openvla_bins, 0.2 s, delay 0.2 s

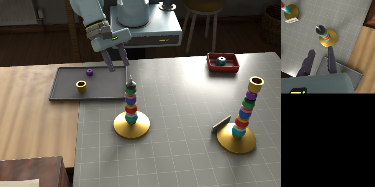R -75 -73 775, 35 92 16, -82 39 -43, 36. Camera 656, 0 -74 -67

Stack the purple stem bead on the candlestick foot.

106 122 164 129 119 120 127
